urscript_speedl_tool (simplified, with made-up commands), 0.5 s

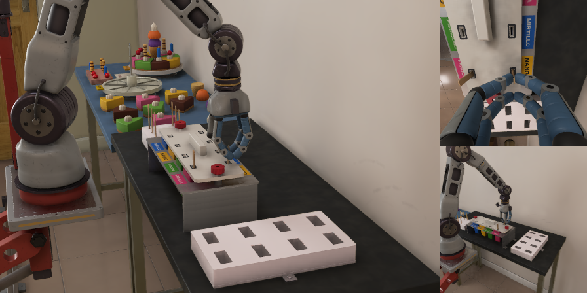R 17 542 1430, 3 100 0, 95 -3 30, 0, tips 18 -6 146, 18 9 146, -18 7 146, -18 -6 146. Camera 698, 0 35 94, 100 1 0

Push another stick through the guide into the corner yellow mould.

speedl(in_tool([-0.001, 0.000, -0.002, 0.00, 0.00, 0.00]), a=5)
rq_move(218)
set_thumb([0.000, -0.022, 0.000])
set_index([0.000, 0.020, 0.001])
set_middle([0.000, 0.017, 0.001])
set_ring([0.000, -0.019, 0.001])
